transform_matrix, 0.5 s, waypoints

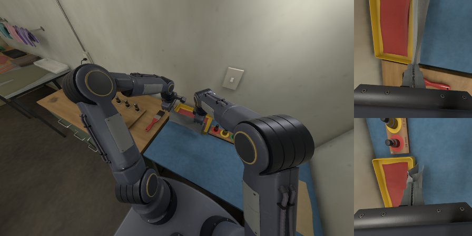R 498 121 1002, 26 0 -97, -97 -1 -26, 2. L 497 313 1003, 26 0 -97, -97 0 -26, 2. Base. Camera 42 38 1539, 58 31 -76, 47 -88 0
right matrix: 0.008 -0.966 0.259 0.498 -1.000 -0.006 0.005 0.121 -0.003 -0.259 -0.966 1.002; gripper: 0.002
left matrix: 0.005 -0.966 0.258 0.497 -1.000 -0.004 0.001 0.313 0.000 -0.258 -0.966 1.003; gripper: 0.002
base: 0.000 0.000 0.000

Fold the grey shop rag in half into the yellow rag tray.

right matrix: 0.008 -0.966 0.259 0.507 -1.000 -0.007 0.005 0.121 -0.003 -0.259 -0.966 0.993; gripper: 0.000
left matrix: 0.004 -0.966 0.257 0.507 -1.000 -0.004 0.001 0.314 0.000 -0.257 -0.966 0.994; gripper: 0.000
